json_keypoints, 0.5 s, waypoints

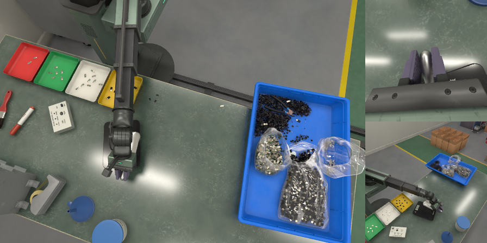R 340 -774 76, 13 -69 -71, -98 -19 0, 21. Base. Camera 590 -737 992, -11 27 -96, 93 36 -1
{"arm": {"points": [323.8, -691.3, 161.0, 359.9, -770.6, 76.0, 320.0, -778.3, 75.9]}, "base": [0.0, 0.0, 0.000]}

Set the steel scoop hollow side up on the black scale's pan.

{"arm": {"points": [271.4, -685.2, 161.9, 292.1, -767.5, 76.5, 272.3, -770.0, 76.4]}, "base": [0.2, 0.1, 0.000]}
